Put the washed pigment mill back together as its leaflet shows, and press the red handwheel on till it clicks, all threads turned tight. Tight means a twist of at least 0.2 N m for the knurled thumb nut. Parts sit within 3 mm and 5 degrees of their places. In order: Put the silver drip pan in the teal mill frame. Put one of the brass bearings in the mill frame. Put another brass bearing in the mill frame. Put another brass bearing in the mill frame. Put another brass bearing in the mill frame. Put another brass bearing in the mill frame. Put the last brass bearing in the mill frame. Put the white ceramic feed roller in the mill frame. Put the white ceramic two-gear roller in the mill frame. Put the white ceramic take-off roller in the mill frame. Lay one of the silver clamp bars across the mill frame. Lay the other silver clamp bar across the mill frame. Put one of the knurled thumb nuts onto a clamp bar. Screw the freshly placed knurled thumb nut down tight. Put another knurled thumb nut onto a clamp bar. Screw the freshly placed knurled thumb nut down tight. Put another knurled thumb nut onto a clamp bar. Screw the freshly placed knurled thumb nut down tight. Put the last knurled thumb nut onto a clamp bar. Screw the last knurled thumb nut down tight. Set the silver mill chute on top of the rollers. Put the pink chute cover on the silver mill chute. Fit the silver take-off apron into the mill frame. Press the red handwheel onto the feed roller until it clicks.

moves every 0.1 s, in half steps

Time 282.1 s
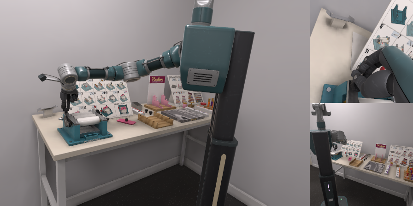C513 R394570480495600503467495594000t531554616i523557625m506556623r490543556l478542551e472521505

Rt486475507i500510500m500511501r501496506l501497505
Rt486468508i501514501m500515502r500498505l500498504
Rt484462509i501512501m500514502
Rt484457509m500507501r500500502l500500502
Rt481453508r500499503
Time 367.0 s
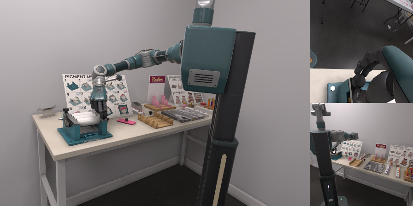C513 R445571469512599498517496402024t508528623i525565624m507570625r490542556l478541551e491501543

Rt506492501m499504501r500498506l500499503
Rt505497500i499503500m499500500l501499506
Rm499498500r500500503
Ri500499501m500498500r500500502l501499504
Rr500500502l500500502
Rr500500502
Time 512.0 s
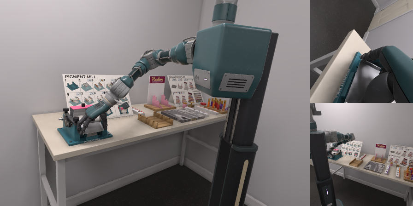C513 R438584453482596519423498437096t515488623i523606624m507607625r490542563l478540557e497502527

hold
Ri500499500m497500500
Rr500499501
hold
Rm498499500
hold
hold
hold
Rm497498500
Rm497498501
hold
hold
hold
Rm498498500
hold
Rm498497500
hold
Rm498497501
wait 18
Rm498497500
hold
hold
hold
hold
hold
Rm498498500
hold
hold
hold
Rm497498501
hold
hold
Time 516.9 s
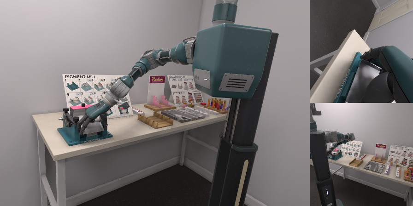C513 R438584453482596519423498436096t515488623i523606624m506606625r490540566l479540559e497502527

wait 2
R505492495
R511482489
R514464482m499499500
R517450478m501501500e496478500
R516432480m502502499
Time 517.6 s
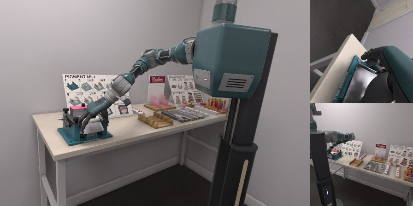C513 R440578451482596519423498437096t515488623i523606624m504605626r490540566l479540559e497500527

R512420484
R505412491
R501416496t500509502i500493502m501497501
R502432498t500515502i500487502m501491501
R502450498t500517501i500484501m500487500
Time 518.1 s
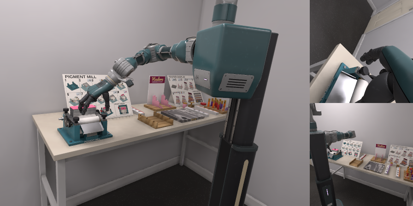C513 R442558449482596519423498437091t515495624i523599626m506603626r490540566l479540559e499492530

R502472498m500489500
R502490498t499504500i500497500m500489500
Rt499502500i500498500m500495500
Rt500501500i501500500m500500499
Ri500498500m500499500
Rm500498500
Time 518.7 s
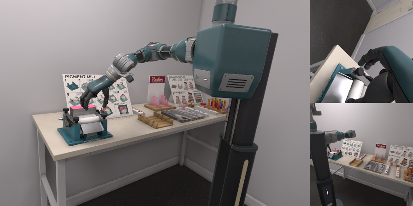C513 R442555449482596519423498437068t515506624i524588626m506590625r490540566l479540559e499491530

Ri500499500 B500499498
B498495493
B494488484
B490481475
B487475466
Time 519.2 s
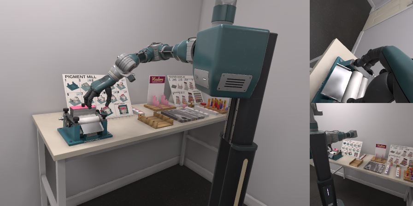C513 R444555458483596520420498440066t515507624i524587626m506588625r490540566l479540559e505491537

B484469459
B481464453
B478460447
B476457441
B474455437
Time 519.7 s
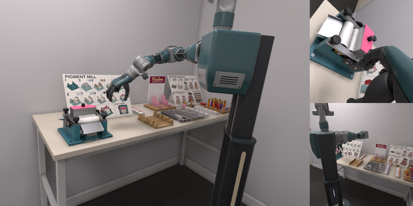C513 R460555500486596523411498455066t515507624i524587626m506587625r490540566l479540559e534491567

B473452434
B472450432
B471449430
B471450430
B471450431
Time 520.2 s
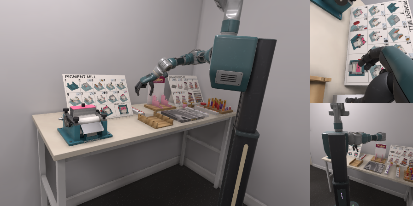C513 R490555546492596525403498475066t515507624i524587626m506587625r490540566l479540559e582491598

B472452434
B474454437
B476457441
B479461446
B481465453
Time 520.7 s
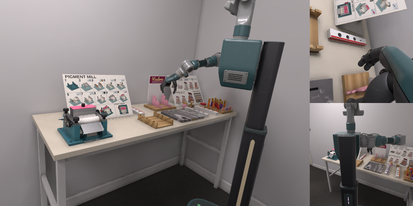C513 R531555587497596526400498498066t515507624i524587626m506587625r490540566l479540559e630491616

B484470459
B487475467
B491481474
B494487483
B497494492
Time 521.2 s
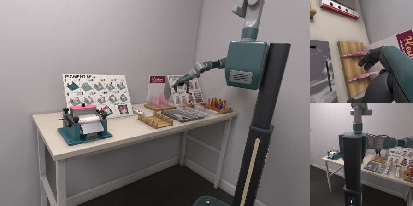C513 R558555605501596526401498511066t515506624i524587626m506587625r490540566l479540559e656491621

hold
hold
R512498513502502500500 B500500500
R528498533502506500500
R545500553504508500500
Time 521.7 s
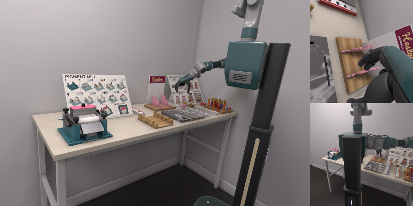C513 R560555607502596527401498512066t515506624i524587626m506587625r490540566l479540559e660491620

R555500568506510499500
R560500579508514497500
R565498585508514497500
R567498588508514497500
R568498590508514497500
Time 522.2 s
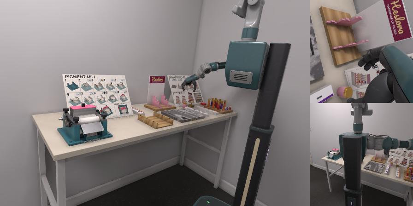C513 R577555630507595532403499524066t515506624i524587626m506587625r490540566l479540559e677490614

R567500588508514497500
R567500588508514497500
R567498588508516497500
R567498588508516497500
R567498588508514497500
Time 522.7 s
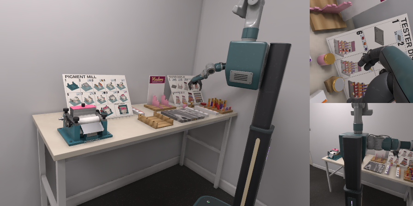C513 R593555651513592536407499536066t515506624i524587626m506587625r490540566l479540559e688489608

R569498588508514497500
R569498588507514495500
R567500588507514495500
R565500589507514495500
R565500587507514495500
